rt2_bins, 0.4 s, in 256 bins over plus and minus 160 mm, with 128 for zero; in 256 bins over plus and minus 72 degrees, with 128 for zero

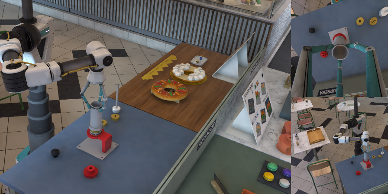R 473 -183 239, 0 0 -100, 81 59 0, 49, tips 0 -28 198, 27 16 199, -28 17 199. Base. Camera 1108 -1410 1170, -26 81 -53, 93 36 9

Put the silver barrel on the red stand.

0 128 128 114 128 128 128 206 128 128 128 128 128 128 128 128 128 128 128 128
